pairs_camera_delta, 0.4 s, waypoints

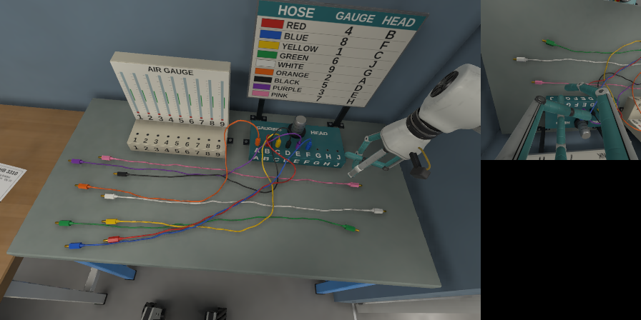R 309 31 636, -16 46 87, -86 -51 11, 44, tips 0 53 154, 13 8 200, -13 8 200. Base. Camera 692, 6 -53 -84

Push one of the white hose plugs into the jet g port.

position x=+47 y=+81 z=+24 rotation rx=-9.7 ry=+12.8 rz=-31.9 grip=+1 thumb thumb_x=+0 thumb_y=+0 thumb_z=+0 index index_x=+0 index_y=+1 index_z=+0 middle middle_x=+0 middle_y=+0 middle_z=+0 | base forward=+0 left=+0 turn_left=+0.0
